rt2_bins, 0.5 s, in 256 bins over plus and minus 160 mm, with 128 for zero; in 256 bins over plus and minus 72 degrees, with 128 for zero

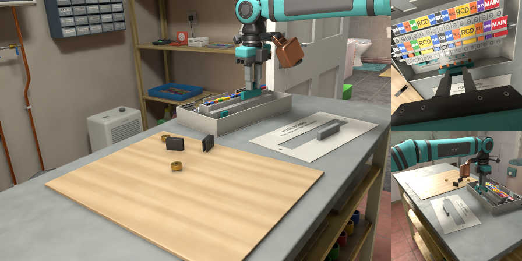R 843 64 115, 0 0 -100, -13 -99 0, 26. Base. Camera 235 954 377, 65 -67 -35, -73 -68 -6

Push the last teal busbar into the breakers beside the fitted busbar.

0 128 128 122 128 128 128 255 128 128 128
